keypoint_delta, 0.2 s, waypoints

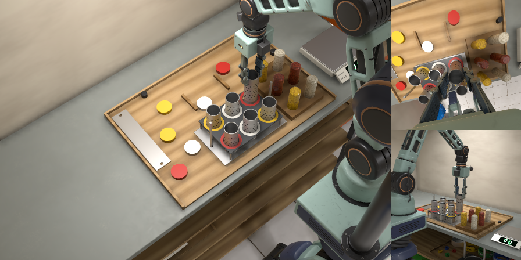R 115 1106 946, 1 100 0, 79 0 61, 42. Base. Camera 1286, -4 83 56, 100 5 0

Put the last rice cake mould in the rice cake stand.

R499514500508500506492500494 B500500500
